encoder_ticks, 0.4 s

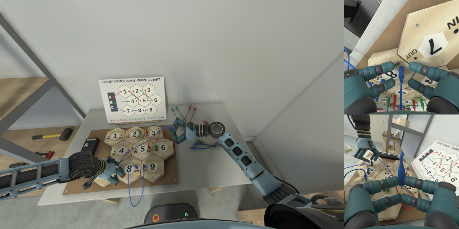R joints 7 29 -24 105 95 -53 6, 453 -22 184, 23 94 -25, 95 -16 27, 5, tips 19 -10 108, 19 11 108, -19 5 106, -19 -5 106. L joints 82 79 -124 131 -128 47 110, 328 247 58, 18 -18 -97, 70 71 0, 22, tips 19 20 109, 19 -19 109, -19 -20 109, -19 20 109. Torso joints 771. Base. Head -5 48. Camera 131 -6 670, 67 -6 -74, -9 -100 0
2129,2381,1780,3240,3131,1441,2116,5,19,-10,108,19,11,108,-19,5,106,-19,-5,106,2980,2947,633,3543,590,2581,3304,22,19,20,109,19,-19,109,-19,-20,109,-19,20,109,771,0,0,2048,1991,2594

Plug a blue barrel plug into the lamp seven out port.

2129,2381,1780,3241,3131,1442,2116,0,19,-3,103,19,0,100,-19,-4,99,-19,4,99,3029,3012,676,3613,665,2652,3250,24,19,20,109,19,-20,109,-19,-20,109,-19,20,109,771,0,0,2048,1992,2594
